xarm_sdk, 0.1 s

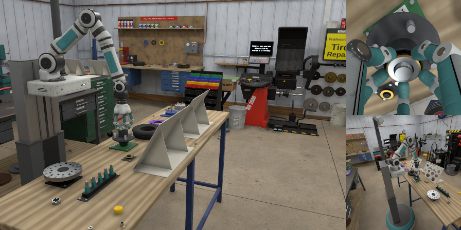R 471 107 126, 0 0 -100, 100 7 0, 44, tips 0 -29 146, 28 -9 147, 17 25 147, -18 25 147, -28 -9 147. Base. Camera 1410 -1301 670, -38 88 -27, 92 40 1
arm.set_servo_cartesian([471.1, 107.3, 125.7, -179.9, -0.2, 94.2])
arm.set_gripper_position(235)
arm.move_thumb(0.0, -28.9, 146.0)
arm.move_index(28.3, -9.0, 147.5)
arm.move_middle(17.5, 24.9, 146.9)
arm.move_ring(-17.7, 24.5, 147.1)
arm.move_little(-28.4, -9.4, 147.3)
base.move(0.0, 0.0, 0.0)

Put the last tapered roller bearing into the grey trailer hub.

arm.set_servo_cartesian([471.5, 107.6, 129.2, -179.9, -0.2, 94.8])
arm.move_thumb(0.0, -29.8, 146.0)
arm.move_index(28.0, -8.5, 146.9)
arm.move_middle(17.9, 24.8, 146.3)
arm.move_ring(-17.6, 24.4, 146.0)
arm.move_little(-27.9, -8.9, 146.7)
base.move(-0.1, 0.2, 0.0)
